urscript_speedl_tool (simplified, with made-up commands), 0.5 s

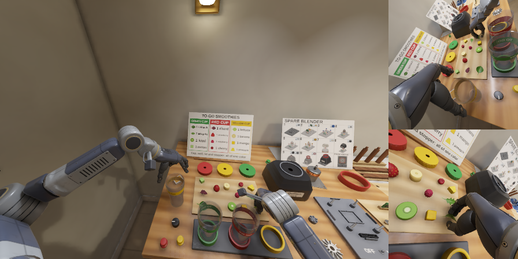R 279 582 322, 0 100 0, 43 0 90, 18, tips 15 29 124, 23 61 125, 6 63 125, -10 41 63, -21 39 57. L -86 427 369, 0 100 0, -87 0 -50, 96, tips 15 12 123, 24 -104 125, 6 -106 125, -10 -40 66, -22 -39 59. Base. Camera 614, 0 50 87, 100 0 0

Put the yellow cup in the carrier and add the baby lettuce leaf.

right: speedl(in_tool([-0.006, 0.001, -0.047, 0.00, 0.00, -0.04]), a=5)
right: rq_move(217)
right: set_thumb([0.000, 0.000, 0.000])
right: set_index([0.000, -0.002, -0.001])
right: set_middle([0.000, -0.002, -0.001])
right: set_ring([0.000, 0.000, 0.000])
right: set_little([0.000, 0.000, 0.000])
left: speedl(in_tool([0.000, 0.000, 0.000, 0.00, 0.00, 0.00]), a=5)
left: rq_move(0)
left: set_thumb([0.000, 0.000, 0.000])
left: set_index([0.000, 0.000, 0.000])
left: set_middle([0.000, 0.000, 0.000])
left: set_ring([0.000, 0.000, 0.000])
left: set_little([0.000, 0.000, 0.000])
set_base([0.000, 0.000, 0.000])
